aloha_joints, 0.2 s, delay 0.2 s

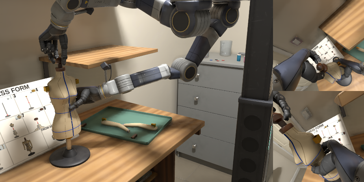R joints -54 45 -10 38 -57 -21 146, 498 386 217, 18 92 -34, 98 -19 0, 54, tips 15 10 124, 20 79 125, 4 79 125, -13 80 122, -28 76 109. L joints -12 108 91 92 -71 -90 -92, 500 394 391, 0 0 -100, -98 20 0, 37, tips 15 -20 124, 24 -72 125, 6 -73 125, -10 -40 65, -21 -39 58. Torso joints 699. Base. Camera -227 1043 560, 51 -81 -30, -85 -52 -3
[-0.210, 1.888, 1.584, 1.611, -1.243, -1.567, -1.607, 0.39, 0.015, -0.020, 0.124, 0.024, -0.072, 0.125, 0.006, -0.073, 0.125, -0.010, -0.040, 0.065, -0.021, -0.039, 0.058, -0.942, 0.785, -0.176, 0.668, -1.001, -0.369, 2.546, 0.56, 0.015, 0.010, 0.124, 0.020, 0.079, 0.125, 0.004, 0.079, 0.125, -0.013, 0.080, 0.122, -0.028, 0.076, 0.109, 0.699, 0.000, 0.000, 0.000]

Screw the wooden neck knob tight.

[-0.328, 1.866, 1.526, 1.706, -1.241, -1.415, -1.354, 0.38, 0.016, -0.020, 0.124, 0.024, -0.072, 0.125, 0.006, -0.073, 0.125, -0.010, -0.041, 0.066, -0.021, -0.039, 0.059, -0.940, 0.780, -0.176, 0.680, -0.990, -0.370, 2.535, 0.41, 0.015, 0.040, 0.119, 0.020, 0.062, 0.122, 0.004, 0.070, 0.124, -0.012, 0.077, 0.121, -0.028, 0.074, 0.109, 0.699, 0.000, 0.000, 0.000]
